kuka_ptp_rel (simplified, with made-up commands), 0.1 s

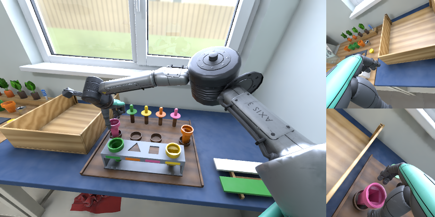R joints 118 10 -119 74 -102 73 -85, 635 -41 105, 0 -1 -100, 87 -49 1, 66, tips 15 5 125, 24 87 126, 6 86 125, -10 40 66, -22 39 59. L joints 70 64 -28 111 68 -97 32, 506 316 260, 0 0 -100, -100 0 0, 96, tips 15 12 123, 21 -106 124, 4 -106 125, -13 -107 122, -28 -104 102. Torso joints 230. Base. Head -25 24. Camera 147 -40 453, 76 -39 -52, -42 -90 6

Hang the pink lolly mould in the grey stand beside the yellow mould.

R: PTP_REL {A1 -0.13, A2 -0.04, A3 -0.07, A4 0.05, A5 -0.11, A6 -0.08, A7 0.17}
R: GRIP(47.3)
R: SET_thumb({thumb_x 0.0, thumb_y 2.4, thumb_z 0.0})
R: SET_index({index_x 0.0, index_y -3.3, index_z 0.0})
R: SET_middle({middle_x 0.0, middle_y -3.7, middle_z 0.0})
